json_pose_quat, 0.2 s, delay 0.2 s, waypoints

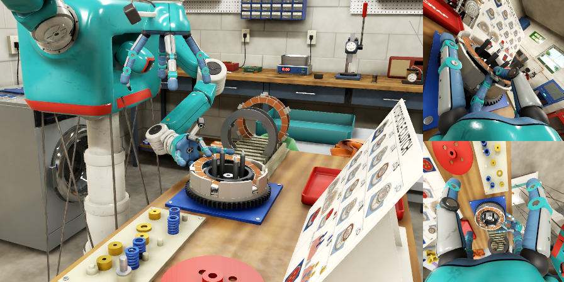R 382 -405 1150, -1 0 -100, -50 87 1, 126, tips 0 -73 123, 72 0 123, 0 72 123, -72 0 123. L 390 -167 927, 83 -56 1, 0 1 100, 1, tips 0 8 123, 80 0 121, 0 -7 123, -75 0 121. Base. Camera 657 -1074 1242, -26 92 -28, 96 28 2
{"right": {"position": [0.382, -0.405, 1.150], "rotation": [0.005, 0.257, -0.966, -0.001], "gripper": 0.126, "thumb": [0.000, -0.073, 0.123], "index": [0.072, 0.000, 0.123], "middle": [0.000, 0.072, 0.123], "ring": [-0.072, 0.000, 0.123]}, "left": {"position": [0.390, -0.167, 0.927], "rotation": [0.630, 0.621, 0.331, 0.329], "gripper": 0.001, "thumb": [0.000, 0.008, 0.123], "index": [0.080, 0.000, 0.121], "middle": [0.000, -0.007, 0.123], "ring": [-0.075, 0.000, 0.121]}, "base": [0.000, 0.000, 0.000]}

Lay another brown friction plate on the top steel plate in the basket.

{"left": {"position": [0.381, -0.161, 0.923], "rotation": [0.629, 0.622, 0.332, 0.328], "gripper": 0.007, "thumb": [0.000, 0.011, 0.122], "index": [0.082, 0.000, 0.120], "middle": [0.000, -0.011, 0.122], "ring": [-0.075, 0.000, 0.122]}}
